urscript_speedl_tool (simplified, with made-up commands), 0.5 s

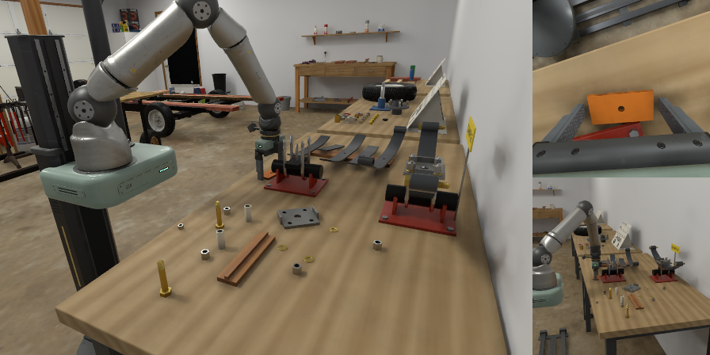R 4 403 1070, -1 100 1, 62 0 78, 106. Base. Camera 1216, -1 37 93, 100 3 0

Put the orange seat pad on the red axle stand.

speedl(in_tool([-0.001, 0.000, 0.002, 0.00, 0.00, 0.00]), a=5)
rq_move(73)
set_base([0.000, 0.000, 0.000])
